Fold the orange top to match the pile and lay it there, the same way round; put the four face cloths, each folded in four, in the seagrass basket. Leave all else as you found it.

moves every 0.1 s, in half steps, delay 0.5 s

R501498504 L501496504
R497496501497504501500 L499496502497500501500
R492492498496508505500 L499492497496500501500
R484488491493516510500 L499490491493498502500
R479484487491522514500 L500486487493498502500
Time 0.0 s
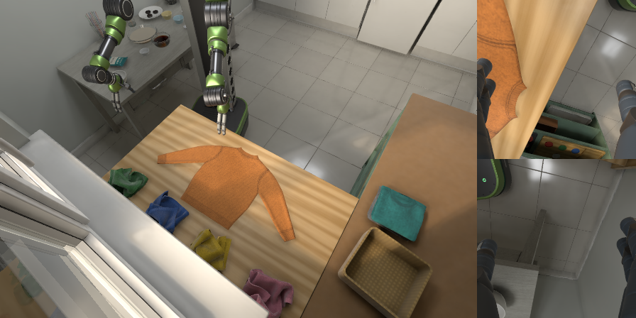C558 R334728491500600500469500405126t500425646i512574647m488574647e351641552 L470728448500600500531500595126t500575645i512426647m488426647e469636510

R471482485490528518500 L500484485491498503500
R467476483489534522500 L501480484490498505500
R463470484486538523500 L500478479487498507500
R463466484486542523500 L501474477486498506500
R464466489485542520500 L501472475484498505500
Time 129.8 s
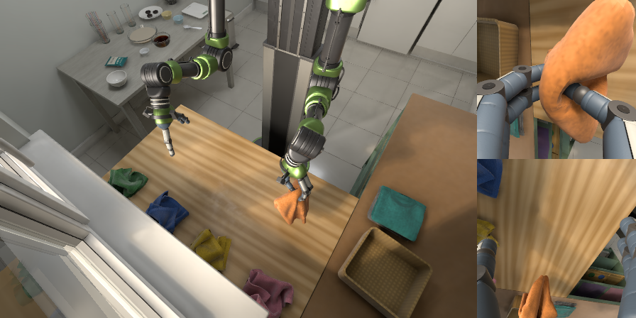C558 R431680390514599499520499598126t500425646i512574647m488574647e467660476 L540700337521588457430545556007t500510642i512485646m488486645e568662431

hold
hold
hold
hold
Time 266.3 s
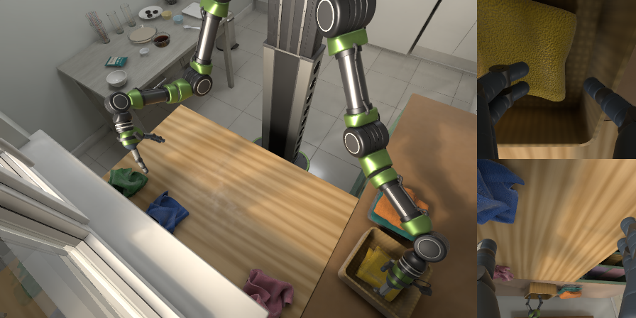C558 R399704386539591490524500597126t500424646i512574647m488574647e443679463 L605736272496600495432494427059t500539646i512462647m488462647e589664368

L500450513499498489500t500506500i500493500m500493500
L500450513497500489500i500496500m500496500
L502452515495500488500t500506500i500493500m500493500
L502454515492500487500i500496500m500496500
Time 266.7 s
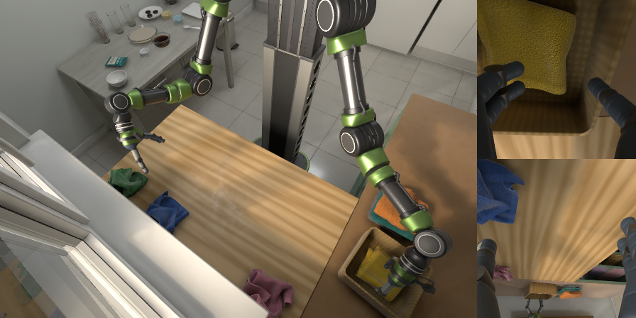C558 R399704386539591490524500597126t500424646i512574647m488574647e443679463 L605730273500600495432496427069t500544646i512458647m488458647e588667371

L501456517490500486500t500506500i500493500m500493500
L500458519487500488500i500496500
L498458520487500488500t500506500i500494500m500494500
L497460522487500488500i500495500m500496500
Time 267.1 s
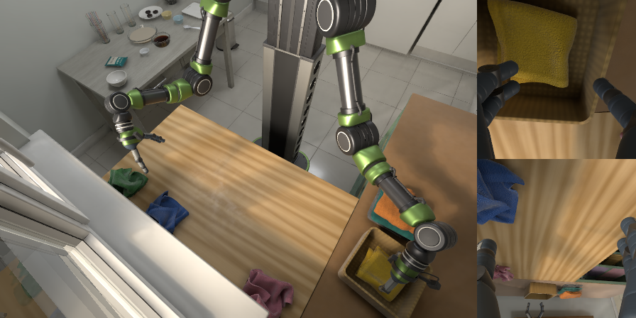C558 R399704386539591490524500597126t500424646i512574647m488574647e443679463 L605722275506600494432499426081t500550646i512452647m488452647e586669373

L497460524488500486500t500506500i500494500m500494500
L497462524488500486500t500505500i500495500
L494464525488500486500t500506500i500494500m500494500
L494464525488500486500t500505500m500495500
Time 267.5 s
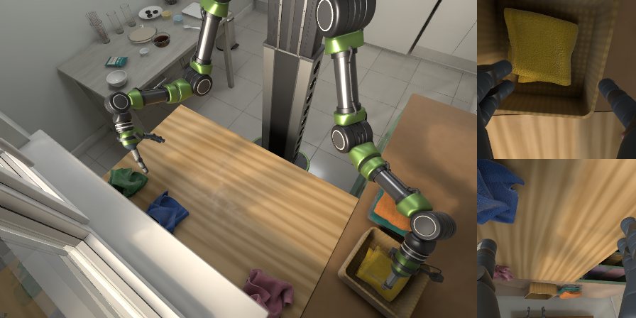C558 R399704386539591490524500597126t500424646i512574647m488574647e443679463 L606714277513598488432500426093t500556646i512445647m488445647e583673378

L494468525490500486500t500505500i500495500m500495500
L496470526489500488500t500505500i500495500m500495500
L497474524491500489500
L497478522490500491500t500503500i500497500m500497500
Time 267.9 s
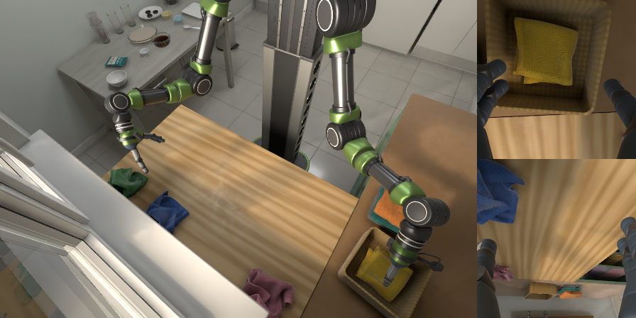C558 R399704386539591490524500597126t500424646i512574647m488574647e443679463 L605708280521596481432500426106t500562646i512439647m488439647e581677384

L497482518492500491500
L497488516494500494500
hold
L498494506
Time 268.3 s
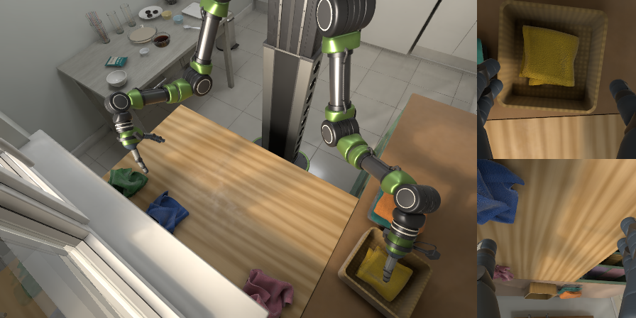C558 R399704386539591490524500597126t500424646i512574647m488574647e443679463 L605703284528592475432500426118t500568646i512433647m488433647e578680389

hold
hold
L501498503
hold
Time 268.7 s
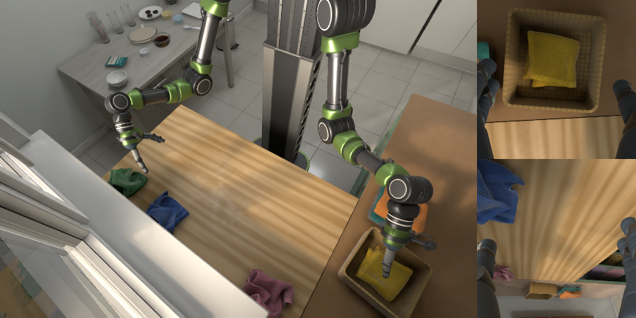C558 R399704386539591490524500597126t500424646i512574647m488574647e443679463 L604700287533590470432500426125t500571646i512430647m488430647e576682394

hold
hold
L501500503
hold
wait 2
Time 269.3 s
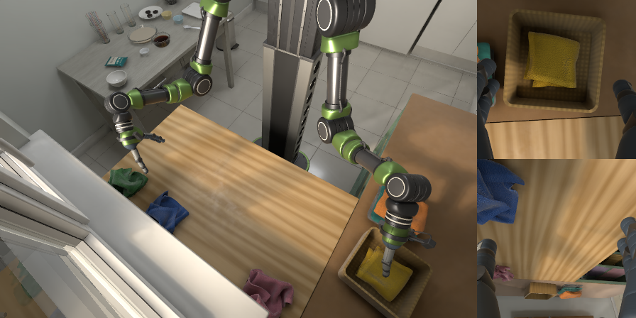C558 R399704386539591490524500597126t500424646i512574647m488574647e443679463 L604699287533589470432500426125t500572646i512430647m488430647e576682394

L493498502t500496500i500503500m500503500
L483498501500502500500t500489500i500511500m500511500
L473498500500506500500t500489500i500511500
L465498497499508502500t500489499i500510499m500510499
L459500496499508502500t500490499i500510499m500510499
L454502494499508502500t500489500i500511500m500511500
L447502494499510502500t500488500i500512500m500512500
L443504495499510502500t500487500i500512500m500512500
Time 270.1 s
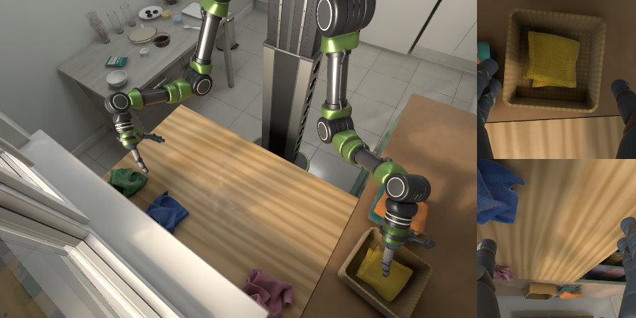C558 R399704386539591490524500597126t500424646i512574647m488574647e443679463 L603699287533589470432500427116t500567646i512434647m488434647e576682394

L435506492499512502500t500488500i500512500m500512500
L432508491499514502500t500488500i500512500m500512500
L430510490499514502500t500488500i500512500m500512500
L430510490499514504500t500488500i500512500m500512500
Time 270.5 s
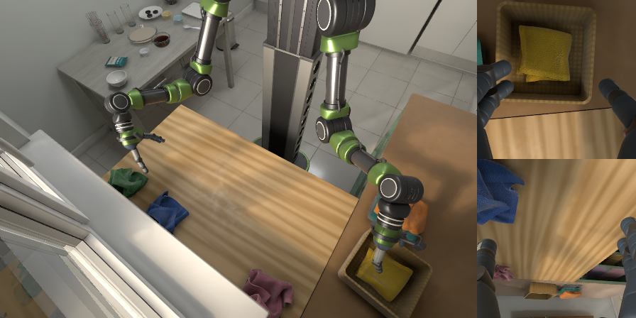C558 R399704386539591490524500597126t500424646i512574647m488574647e443679463 L597700286531589468429500430089t500554645i512447646m488447647e574683394

L430512490499514504500t500488500i500512500m500512500
L430514490499514504500t500496500i500504500m500504500
L430516490499514502500t500493498i500505499m500505499
L430516490499514502500t500497500i500503500m500503500
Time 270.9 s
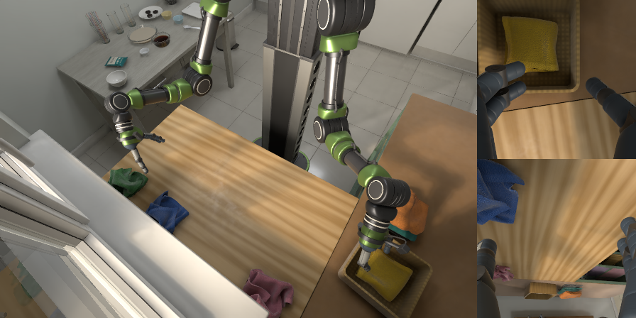C558 R399704386539591490524500597126t500424646i512574647m488574647e443679463 L587701284528590466425499434061t500539646i512461647m488461647e572683395

L430516489499514504500t500495499i500504499m500504499
L432516489499516504500t500489497i500510498m500510498
L434516490499516504500t500499500i500501500m500501500
L434518490499514502500t500493498i500506499m500506499
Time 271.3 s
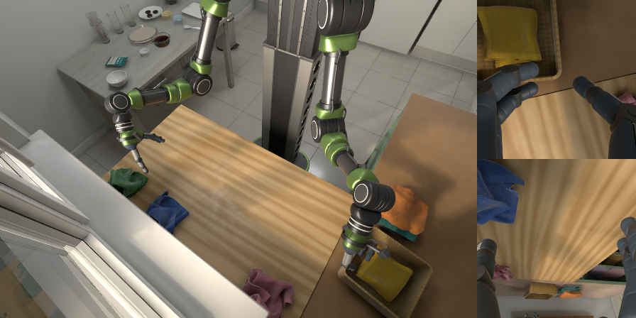C558 R398704386539591490524500597126t500424646i512574647m488574647e443679463 L575703282524590464420498441035t500526646i512474647m488474647e569683394

L434518490501514504500t500505502i500498501m500498501
L435520488501514504500i500499501
L437522488501514504500
L437524488501514504500
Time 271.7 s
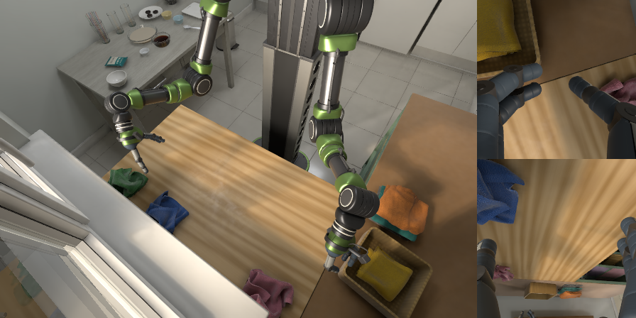C558 R398704386539591490524500597126t500424646i512574647m488574647e443679463 L563706280520590462415496447025t500520644i512478646m488478646e567683394

L437526488501514504500
L437526488501514504500
L439530487501512504500
L439532487500512506500
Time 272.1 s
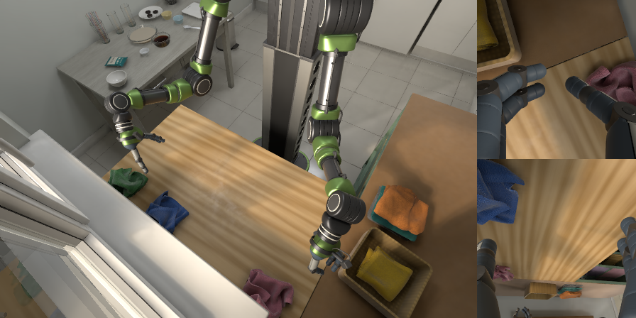C558 R398704386539591490524500597126t500424646i512574647m488574647e443679463 L552709278515591460411495455022t500520645i512480646m488480646e564682392

L439536487500512506500
L441538488501514504500
L441540488501514504500
L442538486501514504500
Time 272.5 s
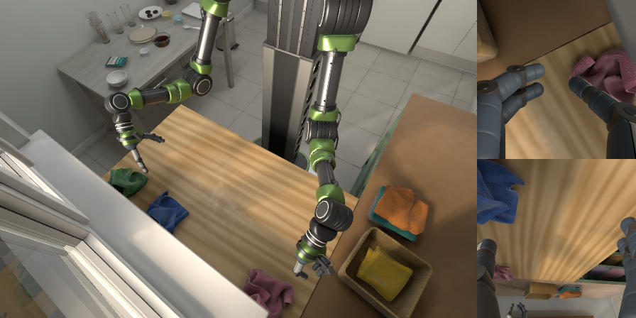C558 R398704386539591490524500597126t500424646i512574647m488574647e443679463 L541714276510591460408493462025t500522645i512479646m488479646e562681389

L445540489501512504500
L449538490501512504500
L454534492499510504500
L459530491499510504500
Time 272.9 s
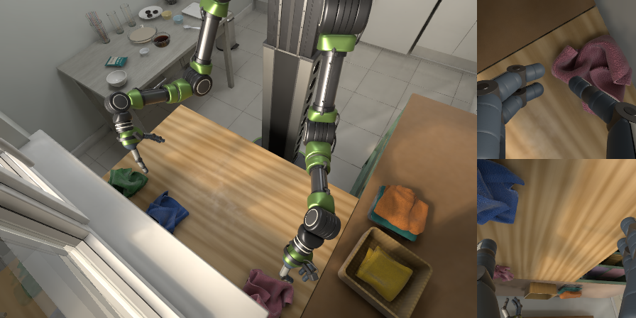C558 R398704386539591490524500597126t500424646i512574647m488574647e443679463 L530720273505592460406491468025t500522645i512479646m488479646e559679386

L465526491499508504500
L471526493501508504500
L475520494501506503500
L480516496499506502500
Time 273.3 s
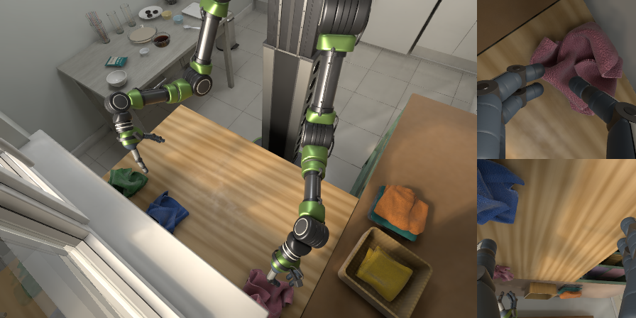C558 R398704386539591490524500597126t500424646i512574647m488574647e443679463 L521727271500592461404489475025t500522645i512479646m488479646e557677382

L487510500
hold
hold
L499498502
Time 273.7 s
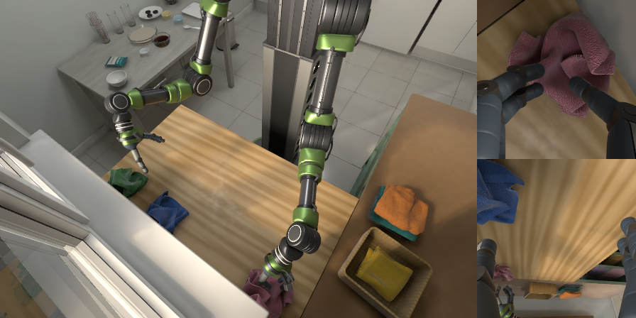C558 R398704386539591490524500597126t500424646i512574647m488574647e443679463 L514732269496592461403487480025t500522645i512479646m488479646e555674379

hold
hold
L501498498502502501500t500501500i500499500
L499496496504506501500
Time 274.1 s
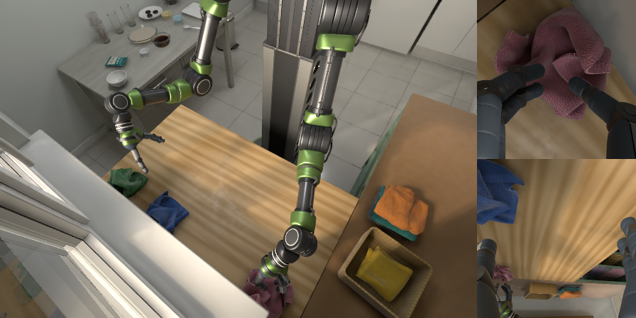C558 R398704386539591490524500597126t500424646i512574647m488574647e443679463 L512735269494592461402486483025t500522645i512479646m488479646e554673377

L501496490508510502500
L500496487507514504500
L501496484509516505500
L501496484509516505500
L499494483510516503500
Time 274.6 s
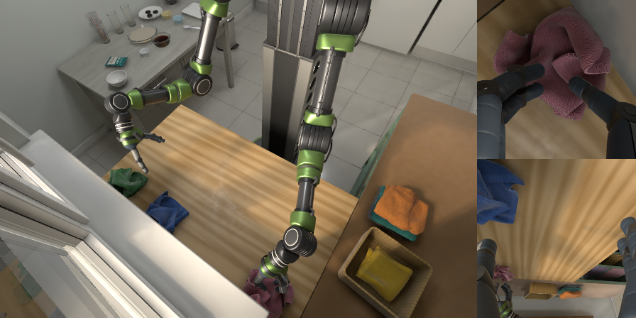C558 R398704386539591490524500597126t500424646i512574647m488574647e443679463 L511735268494592461402486483026t500522645i512479646m488479646e553673377

L498494485510516503500
L498494487507514504500
L500494492505512504500
L501496496
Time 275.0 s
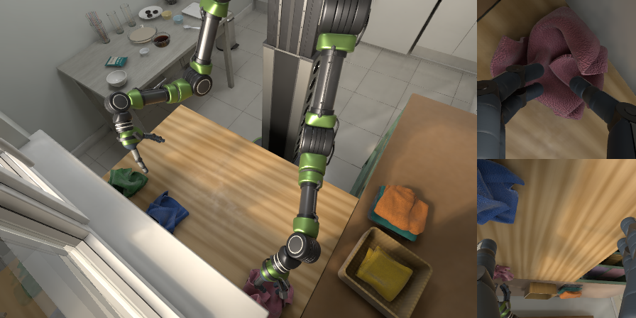C558 R398704386539591490524500597126t500424646i512574647m488574647e443679463 L511735266490593465402485489027t500523645i512479647m488479646e553669371

hold
hold
hold
hold
